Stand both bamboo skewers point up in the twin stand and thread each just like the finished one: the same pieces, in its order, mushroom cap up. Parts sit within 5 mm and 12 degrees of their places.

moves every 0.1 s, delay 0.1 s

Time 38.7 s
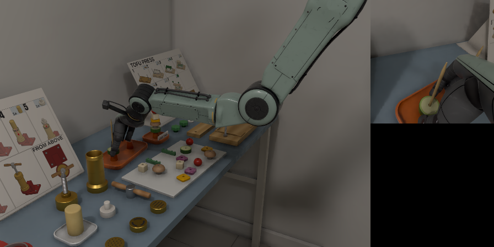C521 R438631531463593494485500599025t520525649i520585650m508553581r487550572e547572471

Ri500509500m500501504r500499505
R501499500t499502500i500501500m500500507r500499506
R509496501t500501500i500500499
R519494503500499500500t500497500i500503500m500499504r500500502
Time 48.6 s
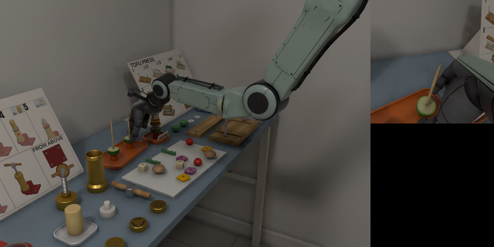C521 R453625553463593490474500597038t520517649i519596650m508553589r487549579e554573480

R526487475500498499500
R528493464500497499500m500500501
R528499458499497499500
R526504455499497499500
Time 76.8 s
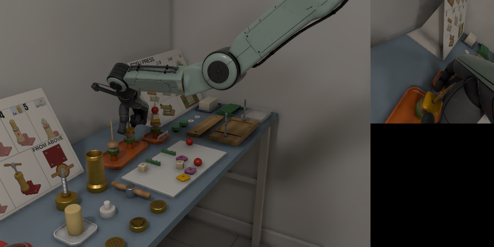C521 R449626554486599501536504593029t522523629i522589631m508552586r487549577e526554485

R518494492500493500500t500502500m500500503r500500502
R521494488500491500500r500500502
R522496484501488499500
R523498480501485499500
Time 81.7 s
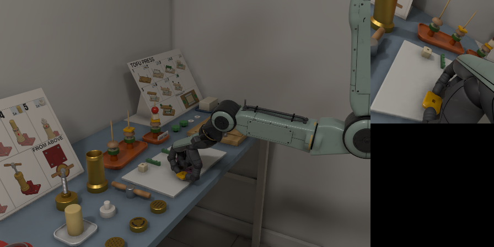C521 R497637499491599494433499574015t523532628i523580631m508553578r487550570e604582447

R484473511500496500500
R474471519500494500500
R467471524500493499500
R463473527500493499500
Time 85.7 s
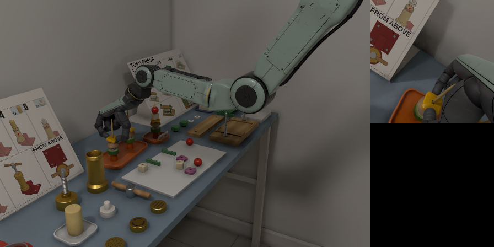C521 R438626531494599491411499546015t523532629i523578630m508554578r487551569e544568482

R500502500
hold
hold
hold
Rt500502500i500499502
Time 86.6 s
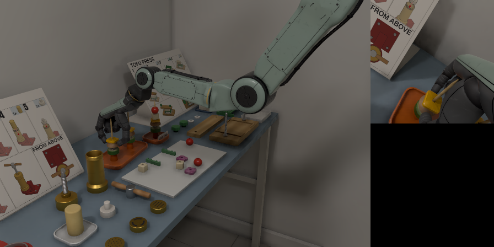C521 R438626531494599491411499546056t521506649i519612650m508552585r487549574e544568482

Rt499475501m500500506r500499506
Rt499487498i501506499r500500504
Rt498495499i500504499
hold
R500499500t500505501i500495501
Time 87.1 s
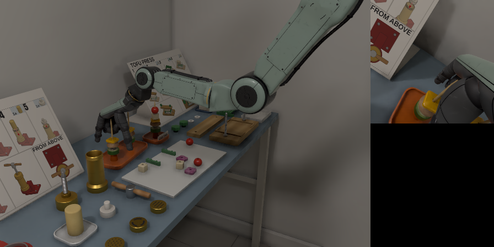C521 R438626531494599491411499546082t520487648i520625648m508552589r487549579e544568482

R503492503501500500500t500509501i500490501
R507482506501501499500t500511501i500489501
R515478505501501499500t500510500i500491500
R524480503502502499500t500510500i500491500
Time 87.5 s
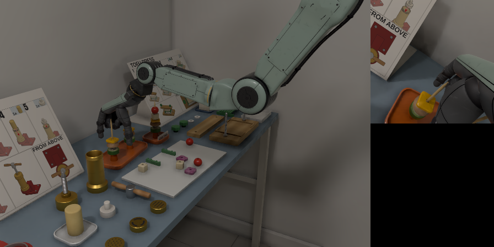C521 R441620533494600492412499547063t520499649i520612650m508552589r487549580e546569481

R534487496502502498500t500511500i500490500
R540495487502502497500t500511500i500489500
R537507477503502497500t500511500i500489500
R529518470503502497500t500510500i500489500
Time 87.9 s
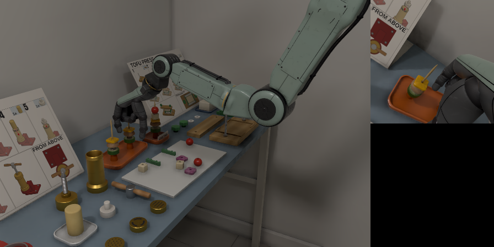C521 R457617528496600497413499550043t520513649i520598650m508552589r487549580e559577473

R521522470502502497500t500509500i500490500
R514520474501502498500t500508500i500495500
R510515478501501498500t500502500i500496500
R508512480501501499500t500503500
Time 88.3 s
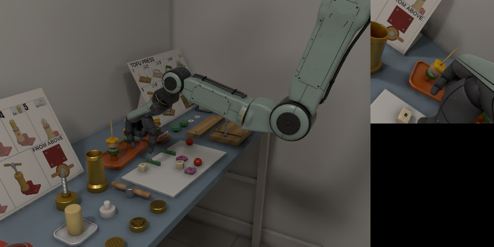C521 R464625516499600500415500552029t520522649i520590650m508552589r487549580e568581465

R505507487i500496500m500500499
Rt499500500i499500500m500501500
Rt500501500
Ri500501500m500500501
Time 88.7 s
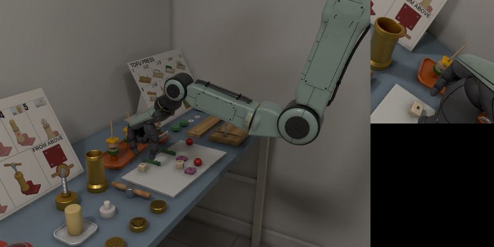C521 R466627513499600500415499553028t519523649i519588650m508553589r487549580e570581463

R500501500i500499500
R499507498500499499500t500505500i501495500
R497514495t500505500i500495500
R497516495500499500500t500505500i500495500
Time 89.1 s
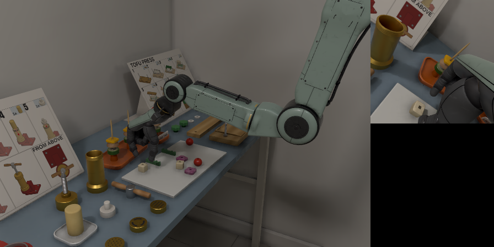C521 R465630512500600500415500552022t520527649i520585650m508552590r487549580e570581463

R498516497t500505500i500495500
R499514499t500505500i501495500
R500512500500499500500t500505500i501495500
R500507500t500505500i501495500
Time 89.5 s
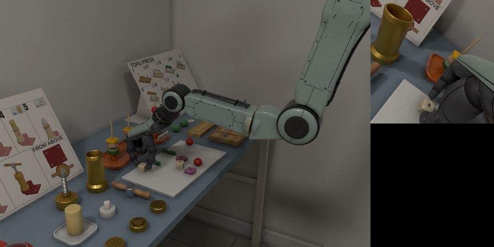C521 R464637511500600500414500551014t520533649i521579650m508552590r487549580e570581463

Rt499505500i500495500
Rt499505500i500495500
Rt500502499i500499499
Rt501505498i501495498m500500498r500500499
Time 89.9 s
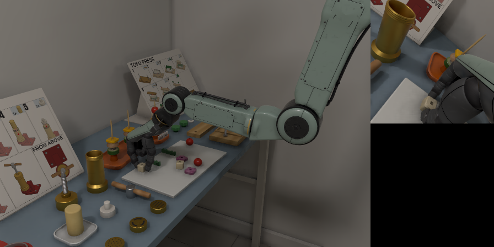C521 R464637511500600500414500551009t519536649i521576650m508552590r487549580e570581463

Rt501508498i501493498m500499496r500500496
hold
Rm500500496r500500496
Ri501493498m500500496r500500497
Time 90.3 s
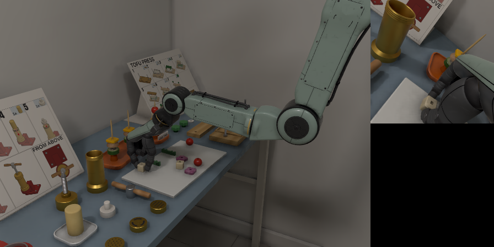C521 R464637511500600500414500551007t519537649i521576650m508552585r487549575e570581463

R500494500m500500496r500500497
R500486500m500500496r500501497
R498480502500499500500
R496476505500498500500t501507498m500500496r500501497
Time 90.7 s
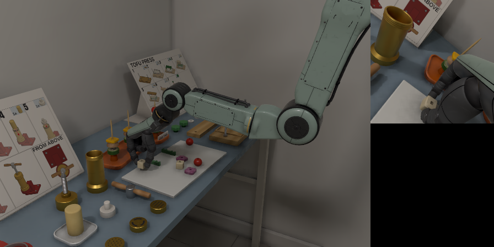C521 R464631512500600500413500550008t519537649i521575650m508552580r487550571e570581463

R492469511500497500500
R487463518500496500500m500501497r500501497
R482460523500496500500
R479460526500496499500
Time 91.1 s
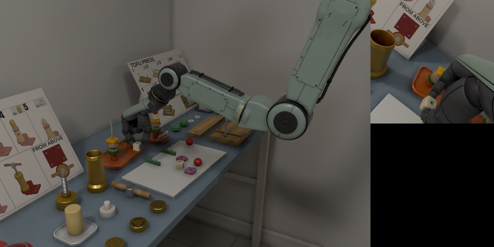C521 R458614520500600500411500545008t519537649i521575650m508553577r487551568e561578469

R477462527500496499500m500501499r500501499
R475464527499495500500
R475472524500496500500
R475481520500497500500
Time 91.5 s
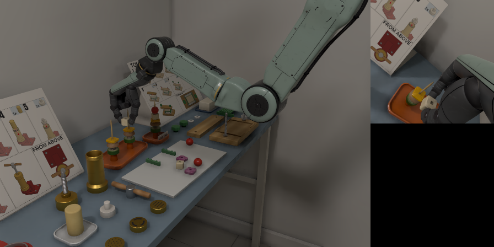C521 R448601530501600500408501540008t519537649i521575650m508554576r487552567e547570480

R477490516500497500500
R480494513
R488497508501499501500
R496499502
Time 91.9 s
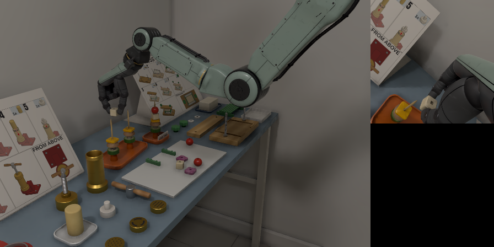C521 R439598536501600500407501537008t519537649i521575650m508554576r487552567e539564485

hold
hold
R499501494
R498502488
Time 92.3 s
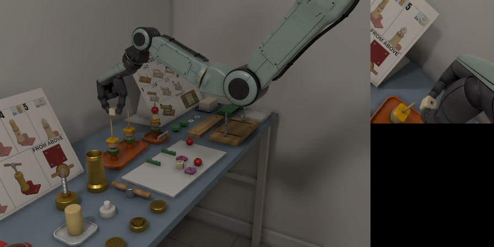C521 R439598534500600500407500536008t519537649i521575650m508554576r487552567e539564485

R498502486
R498501488
R498501494
R498503500
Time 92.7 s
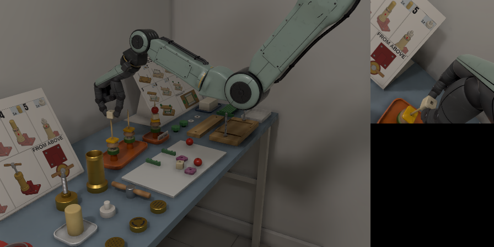C521 R438599530500600500407500537008t519537649i521575650m508554576r487552567e540565482

R498504503499500500500
R499503503
R499503502
R500505501
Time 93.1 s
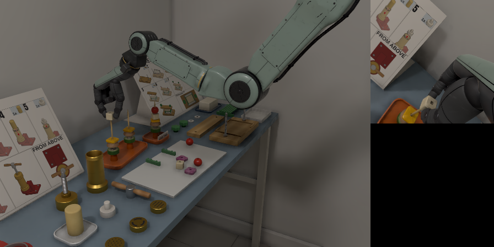C521 R438601531500600500407500537008t519537649i521575650m508554576r487552567e539565483

R500508500
R501511499
R501517499
R501522499
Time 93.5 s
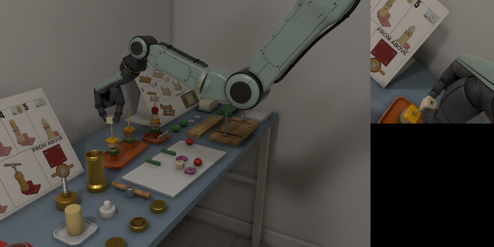C521 R438606531500600500407501537008t519537649i521575650m508554576r487552567e540566482

R500524499
R500524500
R500519500
R500513500
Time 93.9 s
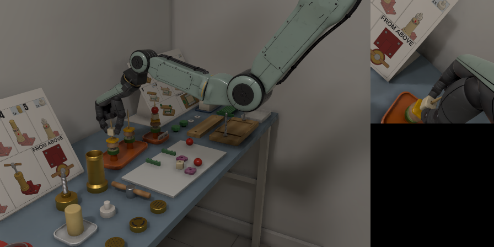C521 R438616531501600499407501536008t519537649i521575650m508554576r487552567e541567482

R500506500
hold
R500500500
hold
Rt502505499i501495499
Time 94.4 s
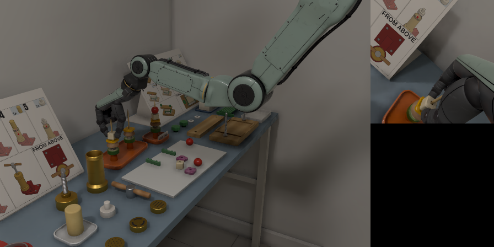C521 R438618531500600500407500537008t519537649i521575650m508554576r487552567e542567481

R500501500t500502500i500498500
Rt499500500i500501500
R500501500t500499500
Rt500499500i500501500
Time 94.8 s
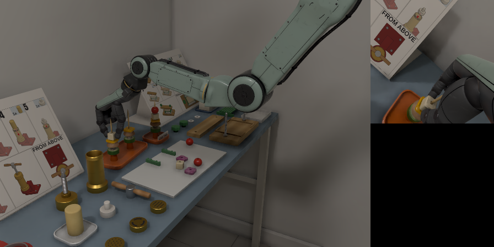C521 R438618531500600500407500537011t519535649i521577650m508554576r487552567e542567481

Rt500499500i500501500
Rt500497500i499503500
Rt500493500i499506500m500499504r500499503
Rt500492500i499507500m500498508r500499506
Rm500498509r500499506
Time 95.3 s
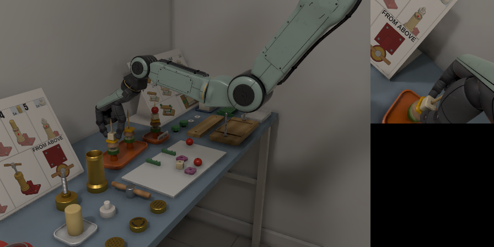C521 R438618531500600500407500537017t519531649i520582650m508553578r487551569e542567481

R502497503t500501500i500499500m499500507r500499507
R506492510500499500500t500499500i500501500m500500503r500499506
R512488515500498500500t500497500i499503500m500500503r500498505
R521489513500497500500m500500503
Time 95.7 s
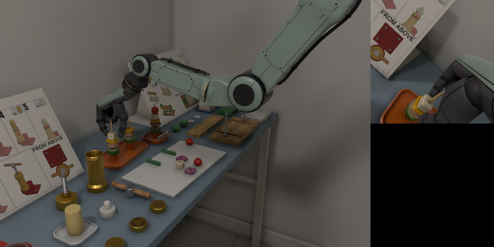C521 R440616534500600500407500536021t519528649i520585650m508552586r487549578e543567483

R530493506500495500500i500503500
R539499497500494500500i500501500m500501502
R544503490500494500500
R546507486500494499500
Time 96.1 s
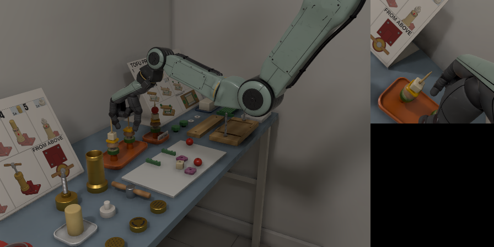C521 R454614535500600500404499529026t519525649i520588650m508552589r487548579e555574480

R545509485499494499500
R545512485499494499500
R544514484499494499500
R541516483499494499500
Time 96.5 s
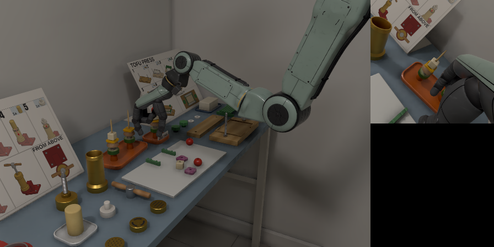C521 R474618529500600500402500520026t519525649i519588650m508552590r487548579e570580471

R537516483500494499500
R530515485500495500500
R524513487499496500500
R520512489499497499500
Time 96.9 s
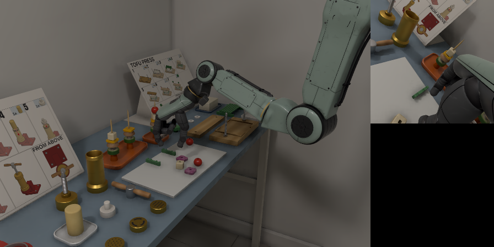C521 R489624522499600500401499512026t519525649i519588650m508552590r487548579e581583462

R514509492500498499500
R507504496
hold
hold
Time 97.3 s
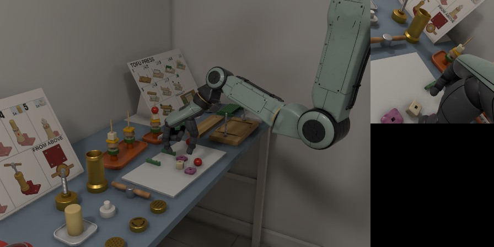C521 R495627519500600500400499509026t519525649i519588650m508552590r487548579e584583459

hold
R500508497t500504500i500496500
R500516494t500506500i500494500
R499517495500501500500t500506500
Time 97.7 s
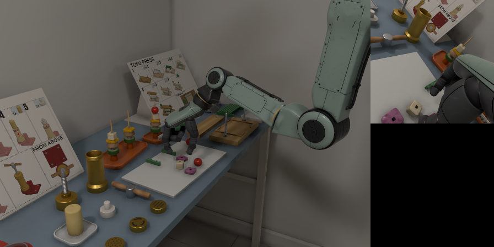C521 R495631518500600500400500509022t519528649i520585650m508552590r487548579e585583458

R499515498t500505500i501494500
R500514499500501500500t500505500i501494500
R500511499t500505500i501494500
R500506499t500505500i500494500
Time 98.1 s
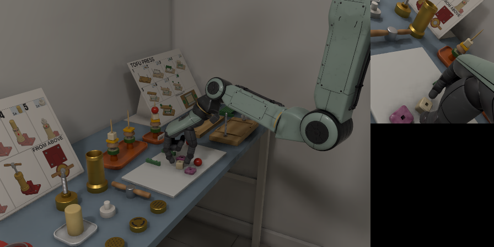C521 R494636517500600500401500511013t519533649i521579650m508552590r487548579e585583458

Rt500505500i500494500
Rt500501499i500498499
Rt501505498i501495498m500500498r500500499
Rt501508497i501492497m500499496r500500496
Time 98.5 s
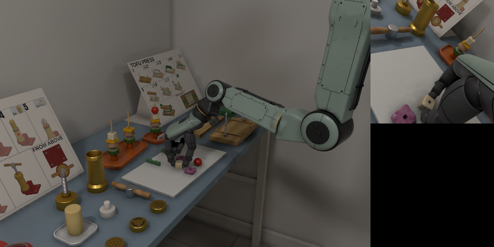C521 R494637517500600500401500511009t519535649i521576650m508553590r487548579e585583458

Ri501493498
Rm500500496r500500496
Rm500500496r500500497
R500499500m500500496r500500497
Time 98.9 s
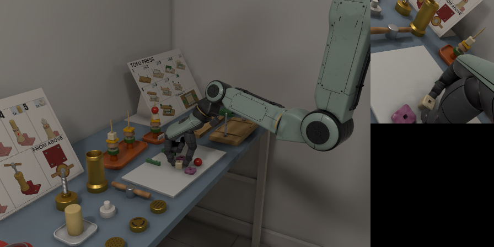C521 R494637517500600500401500511008t520536648i521575650m508552585r487548575e585583458

R500493500m500500496r500501497
R500486501m500500496r500501497
R497480503500501500500
R493477507500502500500m500500496r500501497
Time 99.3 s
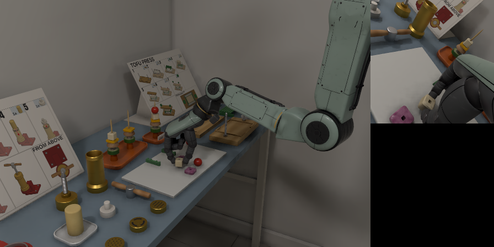C521 R494633517500600500401500511008t520536648i521575650m509552580r487549571e585583458

R485473515500502500500
R477470523500503500500
R472471529499503500500m500502499r499502499
R470473531499503500500
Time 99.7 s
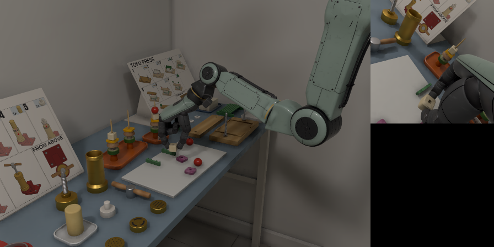C521 R486621525500600500401500515008t520536648i521575650m509552576r487550568e575581468

R469474532500503500500
R469475532501503500500
R470475533501503500500
R469475533500503500500
